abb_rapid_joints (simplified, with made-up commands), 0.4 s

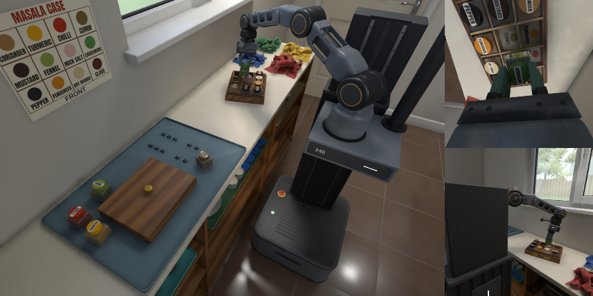R joints 117 57 54 10 79 -139, -179 -529 134, 22 7 -97, 33 -95 1, 35. Torso joints 541. Base. Camera 944 -49 703, -64 -34 -69, -49 87 2
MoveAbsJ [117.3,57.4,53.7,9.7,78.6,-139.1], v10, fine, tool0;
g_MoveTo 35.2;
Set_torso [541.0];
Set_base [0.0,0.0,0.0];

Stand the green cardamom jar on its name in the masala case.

MoveAbsJ [117.3,57.2,53.8,9.6,78.5,-139.1], v200, fine, tool0;
g_MoveTo 26.1;
Set_base [-60.5,0.0,0.0];
